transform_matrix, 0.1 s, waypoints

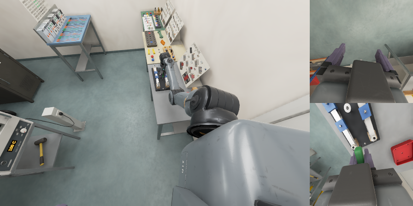R 256 -781 1026, 1 -4 -100, -99 -11 -1, 20. L 579 275 1051, 0 0 -100, 0 -100 0, 94. Base. Head -77 60. Camera 174 -65 1755, 11 -48 -87, -98 -22 0
right matrix: 0.113 -0.994 0.011 0.256 -0.993 -0.113 -0.039 -0.781 0.040 -0.006 -0.999 1.026; gripper: 0.020
left matrix: 1.000 0.000 0.000 0.579 0.000 -1.000 0.000 0.275 0.000 0.000 -1.000 1.051; gripper: 0.094
base: 0.000 0.000 0.000
head: -1.350 1.050

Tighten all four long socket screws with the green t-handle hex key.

right matrix: 0.103 -0.995 0.008 0.221 -0.994 -0.103 -0.040 -0.795 0.040 -0.004 -0.999 1.027; gripper: 0.011
head: -1.349 1.051
